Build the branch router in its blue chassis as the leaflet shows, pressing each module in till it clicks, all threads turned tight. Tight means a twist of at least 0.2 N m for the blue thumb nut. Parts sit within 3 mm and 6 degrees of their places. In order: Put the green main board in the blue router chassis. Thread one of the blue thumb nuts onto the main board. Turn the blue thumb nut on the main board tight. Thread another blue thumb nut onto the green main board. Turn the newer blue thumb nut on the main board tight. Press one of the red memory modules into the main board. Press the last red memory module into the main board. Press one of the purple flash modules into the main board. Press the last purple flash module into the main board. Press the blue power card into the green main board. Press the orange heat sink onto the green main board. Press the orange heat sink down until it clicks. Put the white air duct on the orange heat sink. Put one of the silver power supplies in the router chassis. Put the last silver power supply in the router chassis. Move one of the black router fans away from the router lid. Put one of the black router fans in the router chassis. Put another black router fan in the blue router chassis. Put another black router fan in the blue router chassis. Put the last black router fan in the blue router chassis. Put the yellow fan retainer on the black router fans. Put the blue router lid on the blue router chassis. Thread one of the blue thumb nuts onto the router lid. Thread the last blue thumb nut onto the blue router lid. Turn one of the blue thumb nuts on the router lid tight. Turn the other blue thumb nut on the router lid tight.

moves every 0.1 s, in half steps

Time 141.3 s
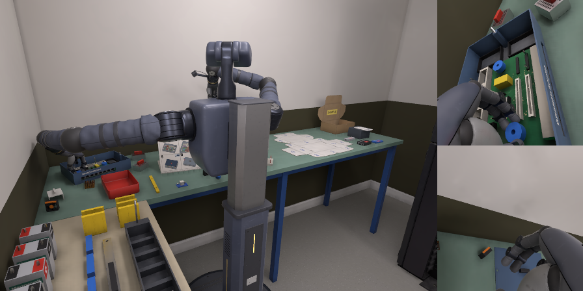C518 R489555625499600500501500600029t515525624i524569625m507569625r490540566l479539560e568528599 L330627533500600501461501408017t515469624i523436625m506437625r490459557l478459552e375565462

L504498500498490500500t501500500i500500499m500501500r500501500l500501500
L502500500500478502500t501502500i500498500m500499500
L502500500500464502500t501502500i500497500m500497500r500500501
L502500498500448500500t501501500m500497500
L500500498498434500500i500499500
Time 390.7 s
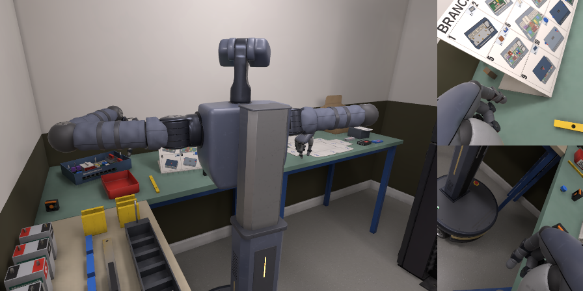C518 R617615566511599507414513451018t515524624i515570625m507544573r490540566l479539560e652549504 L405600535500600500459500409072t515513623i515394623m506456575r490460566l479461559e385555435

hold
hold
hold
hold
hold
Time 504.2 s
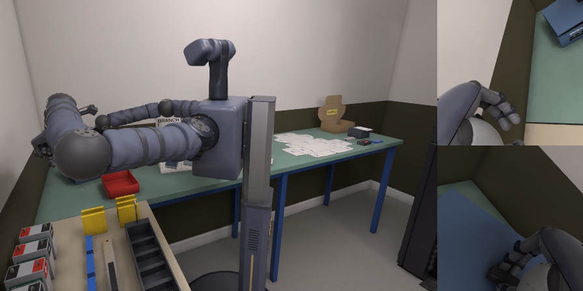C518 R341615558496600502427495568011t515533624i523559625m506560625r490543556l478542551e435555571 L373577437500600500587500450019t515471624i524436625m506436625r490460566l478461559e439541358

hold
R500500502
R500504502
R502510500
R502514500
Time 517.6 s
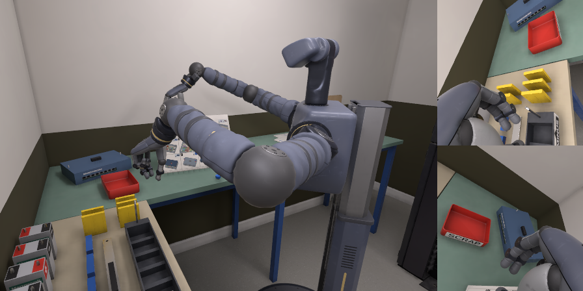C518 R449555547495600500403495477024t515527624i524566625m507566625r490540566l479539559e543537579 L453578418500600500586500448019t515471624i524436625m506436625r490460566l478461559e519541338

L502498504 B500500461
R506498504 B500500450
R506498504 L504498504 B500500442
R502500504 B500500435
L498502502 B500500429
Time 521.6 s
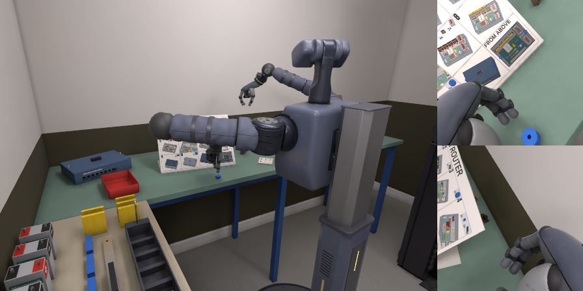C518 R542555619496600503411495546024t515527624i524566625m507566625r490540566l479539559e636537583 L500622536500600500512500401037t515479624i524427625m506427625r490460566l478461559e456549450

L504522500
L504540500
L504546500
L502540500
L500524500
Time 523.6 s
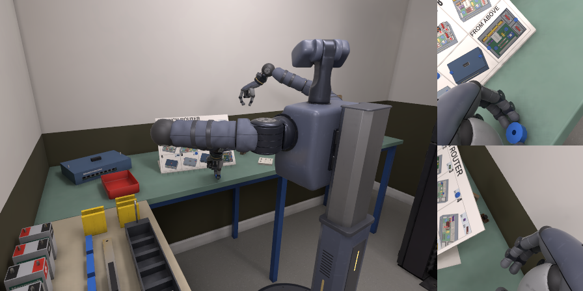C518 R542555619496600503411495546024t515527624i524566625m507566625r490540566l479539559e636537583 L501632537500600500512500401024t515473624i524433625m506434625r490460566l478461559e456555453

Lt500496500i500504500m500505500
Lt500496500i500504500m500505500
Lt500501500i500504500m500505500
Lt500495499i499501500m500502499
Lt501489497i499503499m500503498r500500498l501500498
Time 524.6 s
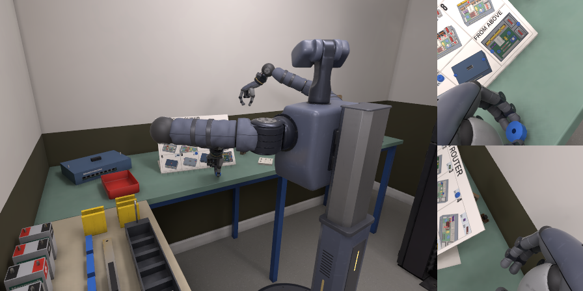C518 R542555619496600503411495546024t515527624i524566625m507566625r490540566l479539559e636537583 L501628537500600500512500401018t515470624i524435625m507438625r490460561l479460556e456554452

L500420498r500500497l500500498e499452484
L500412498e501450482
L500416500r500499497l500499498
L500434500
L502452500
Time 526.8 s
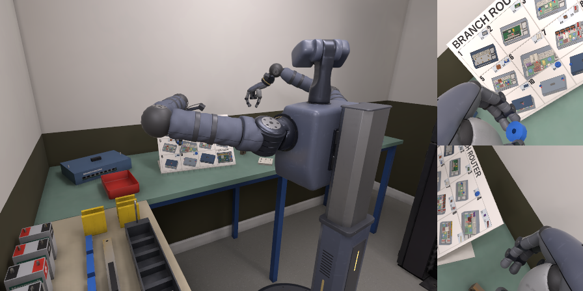C518 R550555606496600503411495546024t515527624i524566625m507566625r490540566l479539559e647538582 L453586530501600500538500408018t515470624i524435625m507438625r490457555l478458551e458540426

L381510484500480500500e500506494
L393522485500482502500
L421530489500488502500
L456536493500494502500
L484530499
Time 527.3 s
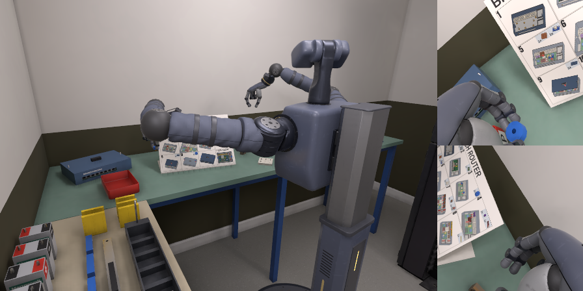C518 R550555606496600503411495546024t515527624i524566625m507566625r490540566l479539559e647538582 L428593526501600500550500413018t515470624i524435625m507438625r490457555l478458551e457543426

L496514500500498500500
hold
R500500500
L502500500
B503500500
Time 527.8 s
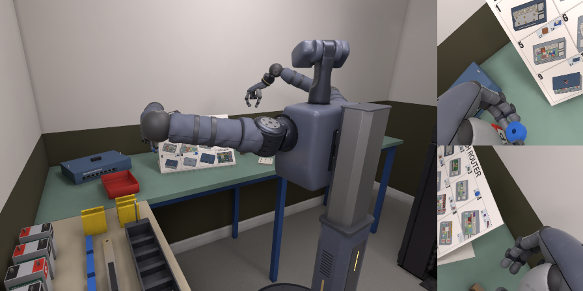C518 R550555606496600503411495546024t515527624i524566625m507566625r490540566l479539559e647538582 L428594526501600500551500414018t515470624i524435625m507438625r490457555l478458551e457543426

B511500500
B523500500
B536500500
B546500500
B554500500
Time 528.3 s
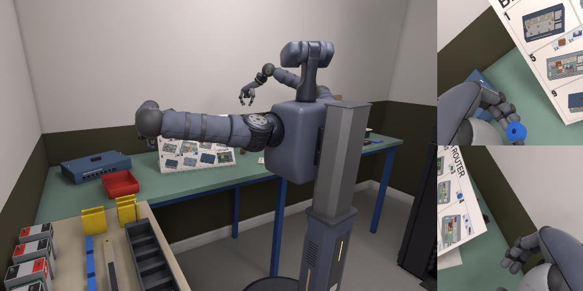C518 R540555620496600503411495546024t515527624i524566625m507566625r490540566l479539559e639538594 L418594540501600500551500414018t515470624i524435625m507438625r490457555l478458551e449543438

B560500499
B564500499
B566500500
B564500500
B560500500
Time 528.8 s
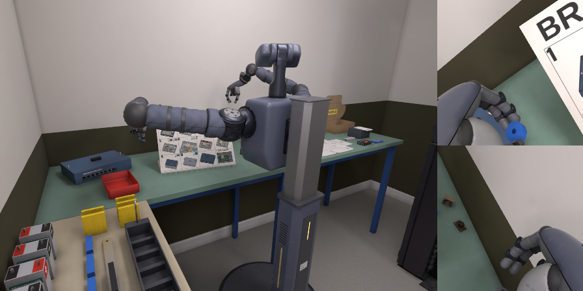C518 R521555649496600503411495546024t515527624i524566625m507566625r490540566l479539559e620538622 L399595569501600500551500414018t515470624i524435625m507438625r490457555l478458551e430543466

B553500500
B545500500
B535500500
B523500500
B511500500
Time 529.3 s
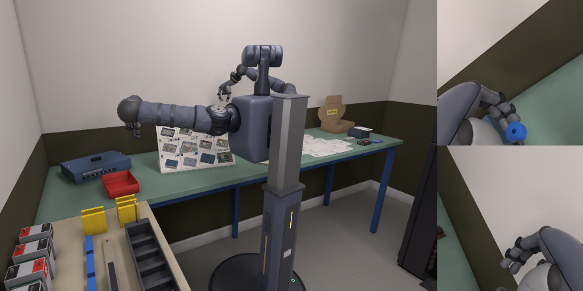C518 R510555666496600503411496546024t515527624i524566625m507566625r490540566l479539559e608538640 L388595586501600500551499414018t515470624i524435625m507438625r490457555l478458551e418543485

hold
hold
hold
hold
hold
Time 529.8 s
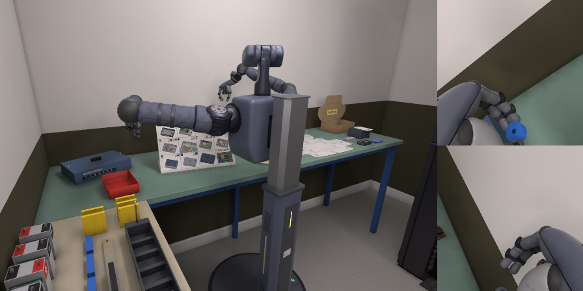C518 R511555665496600503411495546024t515527624i524566625m507566625r490540566l479539559e607538641 L389595585501600500551500414018t515470624i524435625m507438625r490457555l478458551e418543485

L478510499500496500500
L456520493500494500500
L430534491500490500500
L414546490500486500500
L414550492500486500500
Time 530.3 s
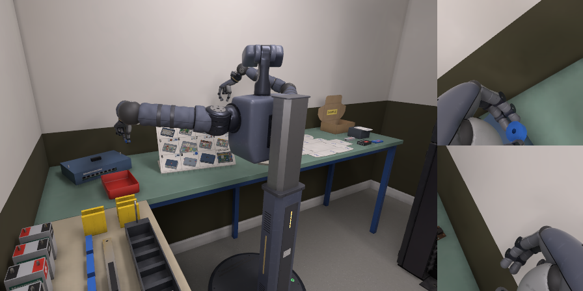C518 R511555665496600503411495546024t515527624i524566625m507566625r490540566l479539559e607538641 L373603583501600500558499419018t515470624i524435625m507438625r490457555l478458551e417546489

L426548493500488500500
L450538495
L474530496502496502500
L490516497
Le500494502
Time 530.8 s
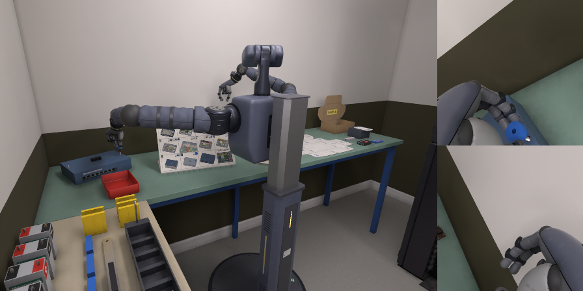C518 R511555665496600503411495546024t515527624i524566625m507566625r490540566l479539559e607538641 L363611582501600501562500421018t515470624i524435625m507438625r490457555l478458551e416550494

hold
hold
L502506498
L502512496500498500500t502487497m499507498
L502516496
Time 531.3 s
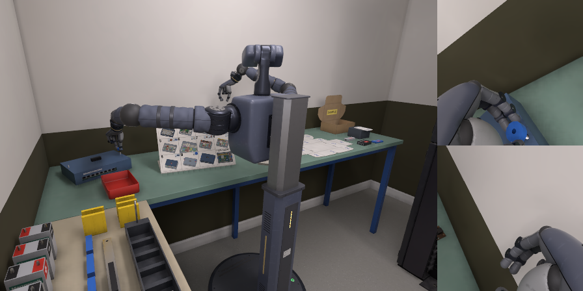C518 R511555665496600503411495546024t515527624i524566625m507566625r490540566l479539559e607538641 L363613582501600501562500422018t515470624i524436625m506438625r490457555l478458551e416549494

L502516498
L502516500
L500516500
L500510500
hold
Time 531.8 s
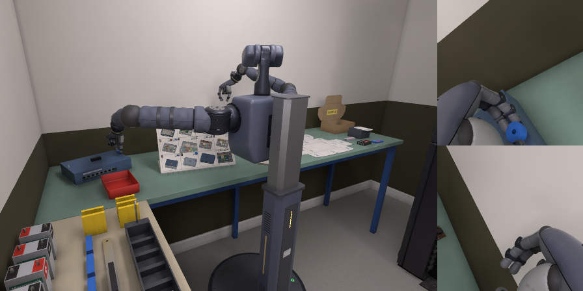C518 R511555665496600503411495546024t515527624i524566625m507566625r490540566l479539559e607538641 L363616581501600501562500422018t516470624i524436625m506439625r490457555l478458551e416550494

hold
hold
L500492500
L500482500
L500476500
L502470500t500487496m500506497
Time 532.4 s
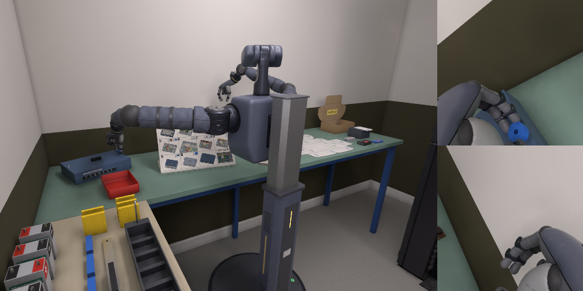C518 R510555665496600503411495546024t515527624i524566625m507566625r490540566l479539559e607538641 L363614581501600500563500422017t516470625i524435625m506440625r490457555l478458551e416550494

L504472500
Lt500485495i499510497m500505498
hold
hold
L498502500
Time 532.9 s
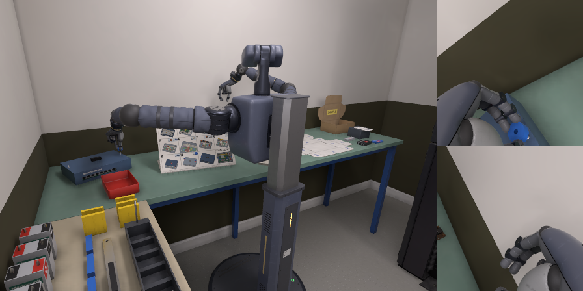C518 R510555665496600503411495546024t515527624i524566625m507566625r490540566l479539559e607538641 L363612581501600501562500422017t514470624i525436625m506439625r490457555l478458551e416549493

hold
L506496504500500498500
L511496511502500496500
L511496513
hold
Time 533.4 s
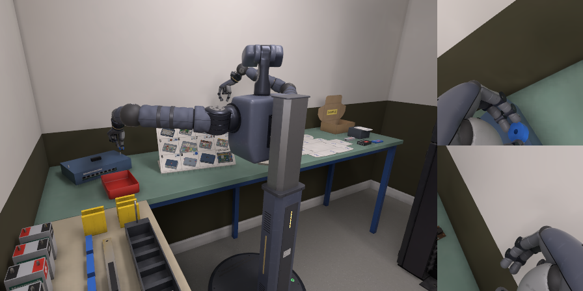C518 R511555665496600503411495546024t515527624i524566625m507566625r490540566l479539559e607538641 L365611583503600502562500422017t514470624i525436625m506439625r490457555l478458551e416549494

hold
hold
Lt502486496m500506498
hold
L500504500500500498500
L500508500
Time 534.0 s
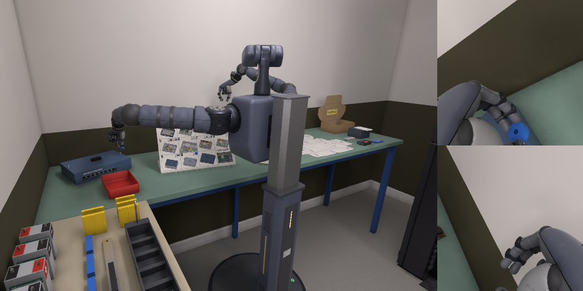C518 R511555665496600503411495546024t515527624i524566625m507566625r490540566l479539559e607538641 L365611583503600502562499422017t515470624i525436625m506439625r490457555l478458551e416549494

L502512500
L502516500
L500516498
L500514498
L500508500
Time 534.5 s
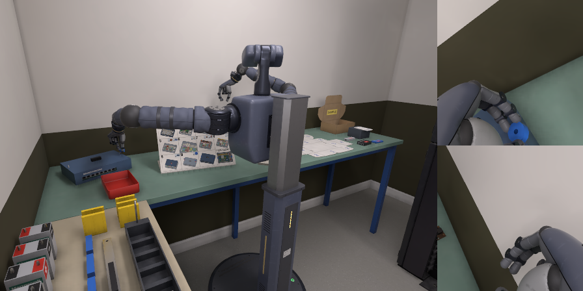C518 R511555665496600503411495546024t515527624i524566625m507566625r490540566l479539559e607538641 L365615583504600502562499422017t515470624i525436625m506439625r490457555l478458551e416550494

L500506500
hold
Lt503486496
L498502498500502498500
L498490498
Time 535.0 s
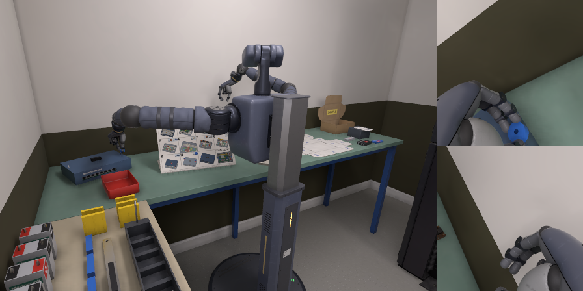C518 R511555665496600503411495546024t515527624i524566625m507566625r490540566l479539559e607538641 L365615583504600502562499422017t516470624i525436625m506440625r490457555l478458551e416551495

L496478496502500496500
L489478491505498492500
L483490485507498490500
L487498489505500492500
hold
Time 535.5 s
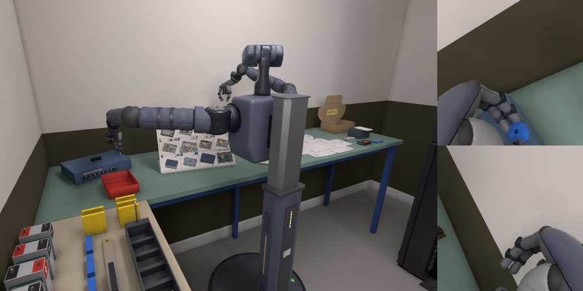C518 R511555665496600503411495546024t515527624i524566625m507566625r490540566l479539559e607538641 L363612581510599506562498422017t516470624i525436625m506440625r490457555l478458551e416551493

hold
hold
hold
hold
L502502500496498502500
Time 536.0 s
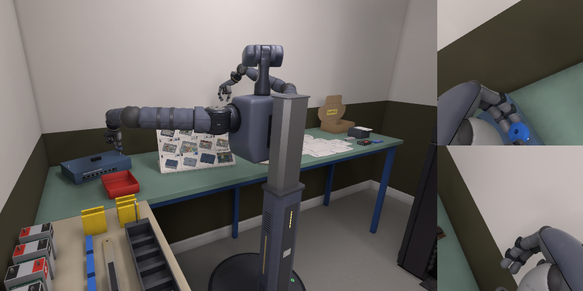C518 R511555665496600503411495546024t515527624i524566625m507566625r490540566l479539559e607538641 L363611581510599506562498422017t516470624i525436625m506440625r490457555l478458551e416551493

L502504500494498504500e502488504
L502510500496500504500
L500514500
L500518500
L500520498
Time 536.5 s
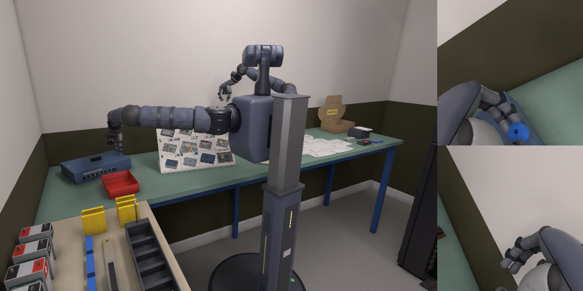C518 R511555665496600503411495546024t515527624i524566625m507566625r490540566l479539559e607538641 L363613581508600503563498422017t516470624i525436625m506440625r490457555l478458551e416550495

L498520498
hold
Lt501485496m500503499
hold
L498516498
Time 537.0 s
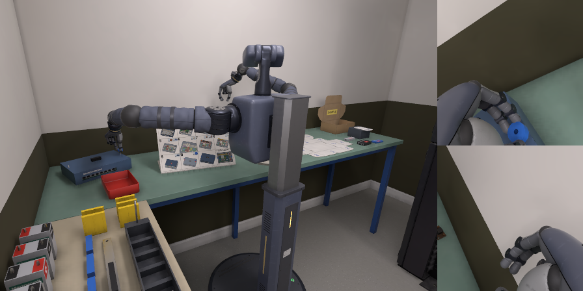C518 R511555665496600503411495546024t515527624i524566625m507566625r490540566l479539559e607538641 L363613581508600504563498422017t516471624i525437625m506441625r490457555l478458551e416551495

L498508498
L498500498
L498492498
L498486498
hold
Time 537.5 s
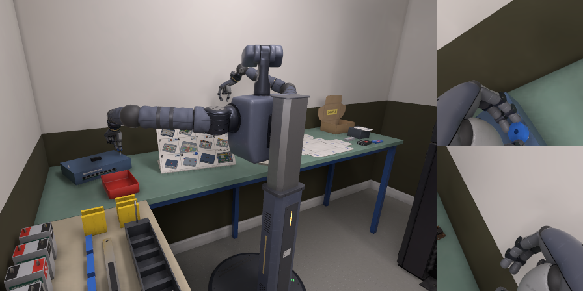C518 R511555665496600503411495546024t515527624i524566625m507566625r490540566l479539559e607538641 L363611581508600503563497422017t515470624i525436625m506439625r490457555l478458551e416550494

hold
hold
L500500500
hold
L500498500500500498500
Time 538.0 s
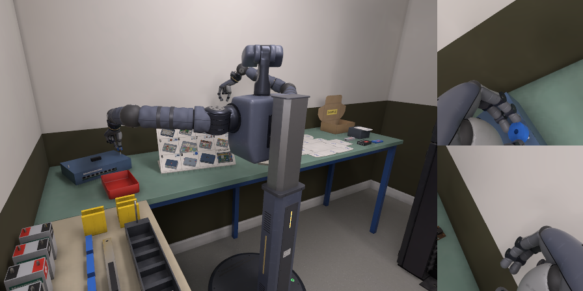C518 R511555665496600503411495546024t515527624i524566625m507566625r490540566l479539559e607538641 L363611581508600503563497422017t515470624i525436625m506439625r490457555l478458551e416550494

L500496500500500496500
L500498500
hold
hold
hold
L500504500
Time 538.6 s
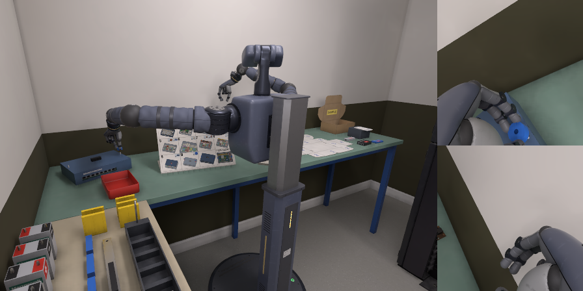C518 R511555665496600503411495546024t515527624i524566625m507566625r490540566l479539559e607538641 L363611581510599503563496422017t515470624i525436625m506439625r490457555l478458551e416550495

L500508500
L500512500
L500514500
L502516500
L502516500
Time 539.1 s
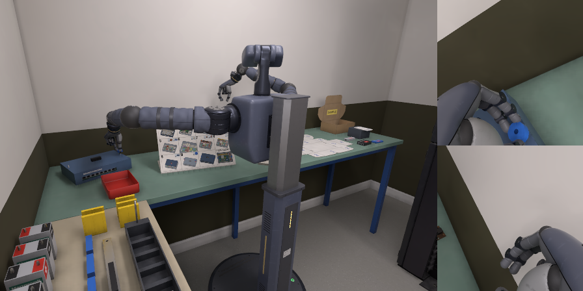C518 R511555665496600503411495546024t515527624i524566625m507566625r490540566l479539559e607538641 L363615581510599503563496422017t515470624i525436625m506439625r490457555l478458551e416551495

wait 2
L500502498
hold
R500498496 Lt501489497i498508498m500503499
R503488480500504500500 Lt500496499i499503499m500501500
R507474460498508500500 Lt500501500i500499500m500499500
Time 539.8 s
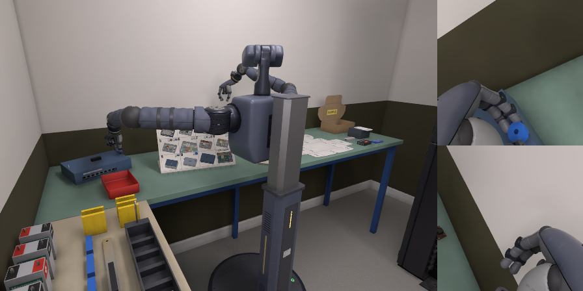C518 R511554664496600503412495547024t515527624i524566625m507566625r490540566l479539559e608537641 L363615581510599503563496422017t515470624i524436625m506439625r490457555l478458551e416552495

R512458437498512498500 Lt500502500i500498500m500498500
R515446417498516496500 Lt500503500i500497500m500496500
R516440405496518498500 Lt500504500i500496500m500495500
R516440405496518498500e495448484 L500494500i500495500m500493500r500502504l501502502
R518446415496516496500 L504474496500494500500i499498500m500495500l500501503
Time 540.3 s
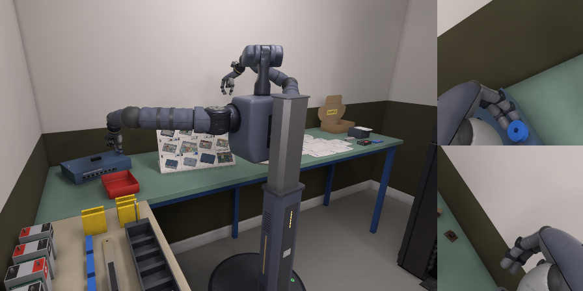C518 R515540642498600501419498559024t515527624i524566625m507566625r490540566l479539559e608528638 L363615581510599503563496422027t515475624i525431625m506433625r490457556l478458551e416552495

R515454429496514496500 L513454491498488500500r500502507l501502506
R509466449498510498500 L532444472496470502500r500500504l500501503e505466456
R506476464498506500500 L553446457494450502500r500500503l501502503e510464439
R505488480 L566450444494438502500r500500502l501501503e512472437
R505496492 L572454441494430502500r500500502
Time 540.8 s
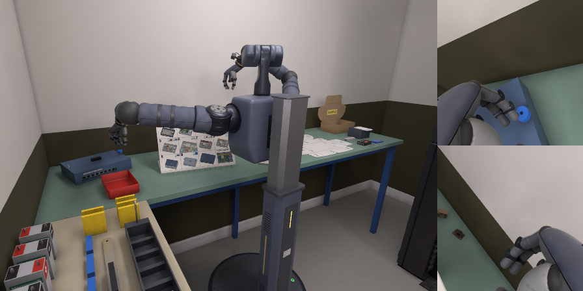C518 R518532629500600500424500565024t515527624i524566625m507566625r490540566l479539559e606520635 L373602572508600502585494447030t515476624i524430625m506430625r490459563l479461557e418545483

L568458442494430502500r500500502l500500502
L560462448494438502500r500500502
L547470459494452502500
L534480470494466500500r500501501
L519490483496480500500
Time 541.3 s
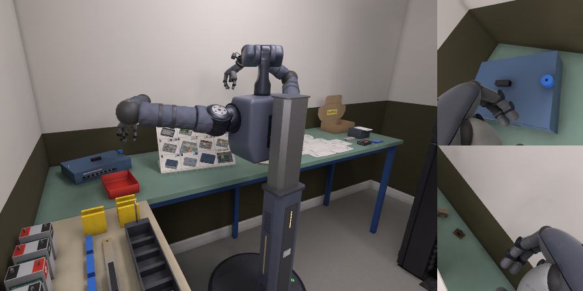C518 R518532629500600499424500565024t515527624i524566625m507566625r490540566l479539559e606520635 L387593560505600502600496495030t515476624i524430625m506430625r490459566l479461559e420543477

L508496495
hold
hold
R500500500
B500500504
